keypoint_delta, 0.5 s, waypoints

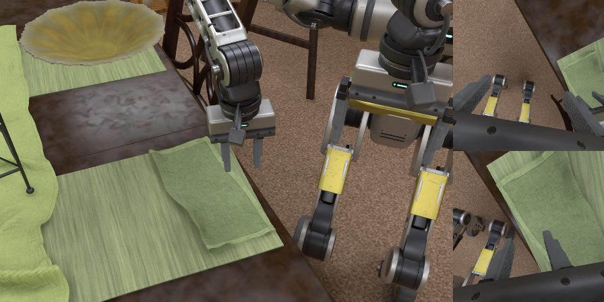R 33 569 626, 5 100 3, -99 6 -15, 44. L 214 399 478, 0 100 0, -93 0 36, 110. Camera 670, 0 66 76, 100 -1 0

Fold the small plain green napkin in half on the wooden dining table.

R517411580553486468508508531 L500500500
